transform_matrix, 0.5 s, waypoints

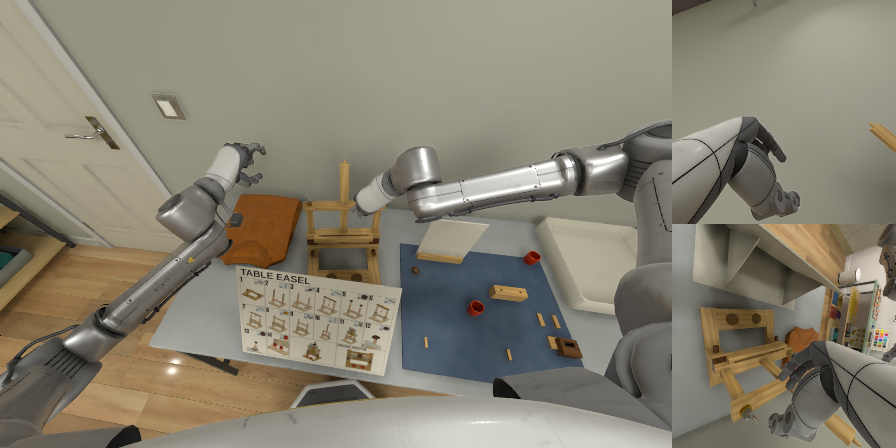R 609 -163 312, 72 -17 -67, -24 84 -48, 45, tips 14 22 134, 25 87 135, 7 80 135, -11 44 72. L 665 132 419, 70 -38 -61, -55 26 -79, 28, tips 14 -20 134, 16 -82 135, 7 -47 80, -11 -44 71. Base. Camera 129 -8 825, 62 -7 -78, -11 -99 0
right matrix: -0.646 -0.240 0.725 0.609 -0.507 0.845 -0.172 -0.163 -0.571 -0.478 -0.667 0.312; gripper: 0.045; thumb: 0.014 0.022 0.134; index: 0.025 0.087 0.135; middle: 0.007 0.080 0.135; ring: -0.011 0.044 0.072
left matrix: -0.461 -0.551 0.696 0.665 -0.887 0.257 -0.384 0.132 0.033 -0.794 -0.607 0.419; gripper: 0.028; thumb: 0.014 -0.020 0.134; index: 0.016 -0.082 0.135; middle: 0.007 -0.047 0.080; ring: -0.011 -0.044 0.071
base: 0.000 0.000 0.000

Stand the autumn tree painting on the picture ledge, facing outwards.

right matrix: -0.726 -0.576 0.375 0.592 -0.686 0.646 -0.335 -0.258 -0.050 -0.500 -0.864 0.291; gripper: 0.036; thumb: 0.014 0.027 0.134; index: 0.025 0.077 0.135; middle: 0.007 0.075 0.135; ring: -0.011 0.044 0.071
left matrix: -0.459 -0.535 0.709 0.664 -0.888 0.261 -0.378 0.131 0.017 -0.803 -0.595 0.418; thumb: 0.013 -0.019 0.134
